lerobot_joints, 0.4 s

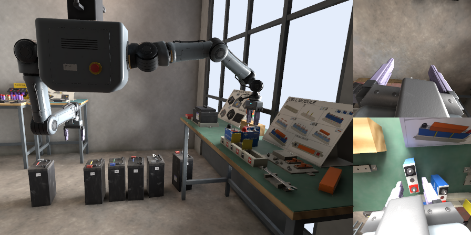R joints -35 107 -25 50 -44 47 147, 230 -849 935, 0 0 -100, -96 -27 0, 52. L joints 4 1 0 97 5 -100 -5, 455 258 751, 0 0 -100, 0 -100 0, 94. Torso joints 418. Base. Camera -952 -314 1175, 98 -7 -19, -7 -100 3
{"right_j1.pos": -35.0, "right_j2.pos": 106.9, "right_j3.pos": -24.7, "right_j4.pos": 49.9, "right_j5.pos": -43.9, "right_j6.pos": 46.8, "right_j7.pos": 147.0, "right_grip.pos": 55, "left_j1.pos": 3.8, "left_j2.pos": 0.8, "left_j3.pos": 0.2, "left_j4.pos": 96.7, "left_j5.pos": 4.5, "left_j6.pos": -100.5, "left_j7.pos": -4.7, "left_grip.pos": 100, "t1.pos": 418.2, "forward.pos": 0.0, "left.pos": 0.0, "turn_left.pos": 0.0}

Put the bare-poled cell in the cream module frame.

{"right_j1.pos": -47.7, "right_j2.pos": 105.1, "right_j3.pos": -16.5, "right_j4.pos": 48.2, "right_j5.pos": -37.0, "right_j6.pos": 46.6, "right_j7.pos": 151.7, "right_grip.pos": 55, "left_j1.pos": 3.8, "left_j2.pos": 0.8, "left_j3.pos": 0.2, "left_j4.pos": 96.6, "left_j5.pos": 4.5, "left_j6.pos": -100.5, "left_j7.pos": -4.7, "left_grip.pos": 100, "t1.pos": 418.3, "forward.pos": 0.0, "left.pos": 0.0, "turn_left.pos": 0.0}
